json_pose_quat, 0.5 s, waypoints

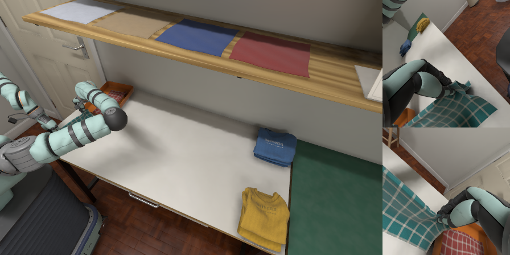R 494 -131 894, 1 1 -100, 29 96 2, 0, tips 12 32 105, 18 41 105, 4 40 105. L 310 -108 894, 0 1 -100, 10 99 1, 0, tips 12 -33 105, 18 -42 105, 3 -40 106. Base. Camera -149 -835 1641, 67 11 -74, 21 -98 5
{"right": {"position": [0.494, -0.131, 0.894], "rotation": [0.006, 0.148, 0.989, 0.007], "gripper": 0.000, "thumb": [0.012, 0.032, 0.105], "index": [0.018, 0.041, 0.105], "middle": [0.004, 0.040, 0.105]}, "left": {"position": [0.310, -0.108, 0.894], "rotation": [0.000, 0.051, 0.999, 0.005], "gripper": 0.000, "thumb": [0.012, -0.033, 0.105], "index": [0.018, -0.042, 0.105], "middle": [0.003, -0.040, 0.106]}, "base": [0.000, 0.000, 0.000]}

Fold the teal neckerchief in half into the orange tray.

{"right": {"position": [0.505, -0.138, 0.923], "thumb": [0.019, 0.073, 0.079], "index": [0.014, 0.014, 0.088], "middle": [0.005, 0.025, 0.096]}, "left": {"position": [0.322, -0.115, 0.923], "thumb": [0.019, -0.075, 0.078], "index": [0.015, -0.015, 0.089], "middle": [0.005, -0.024, 0.096]}}
